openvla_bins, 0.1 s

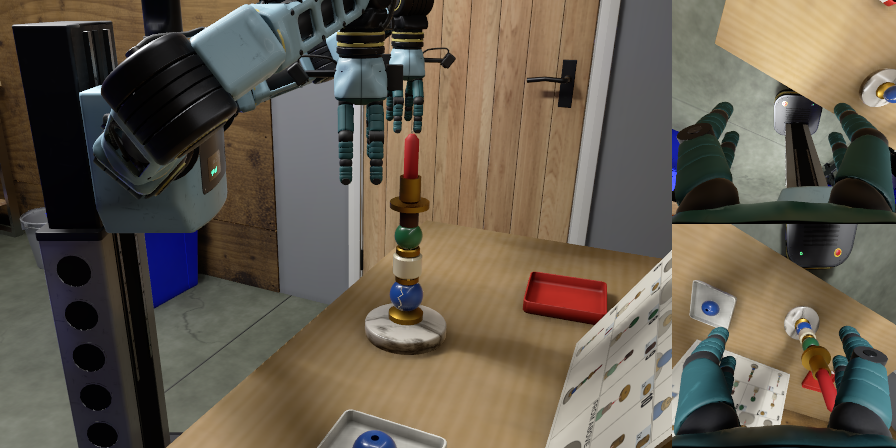R 32 -84 791, 1 94 35, 2 -35 94, 112, tips 19 -66 131, 19 66 131, -19 66 131, -19 -66 131. L 130 -201 1158, -2 94 35, 3 35 -94, 105, tips 19 60 131, 19 -61 131, -19 -61 131, -19 61 131. Base. Camera 495, -1 -94 -35

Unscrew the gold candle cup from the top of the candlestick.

135 124 137 128 136 131 255 128 128 128 128 128 128 128 128 128 128 128 128 127 140 125 126 107 132 215 128 132 129 128 126 130 128 126 130 128 130 130 128 128 128
